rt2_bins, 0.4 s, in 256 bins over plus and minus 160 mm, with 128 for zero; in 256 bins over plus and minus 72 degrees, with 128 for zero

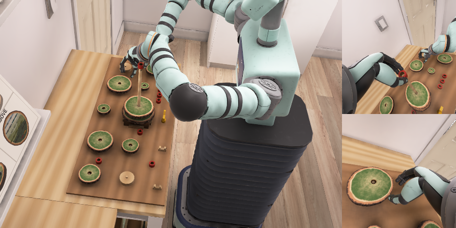R 536 -192 54, 18 29 -94, 84 -54 0, 38, tips 13 14 104, 20 64 105, 5 65 105. L 455 32 293, -16 -31 -94, -90 43 1, 19, tips 13 -23 105, 18 -55 105, 3 -54 105. Base. Camera 347 1019 1083, -2 -69 -72, -99 -8 10

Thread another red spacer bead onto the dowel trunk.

0 128 128 128 128 128 128 136 128 128 128 128 128 128 128 128 128 128 128 108 128 128 128 202 128 128 128 128 128 128 128 128 128 128 128 128
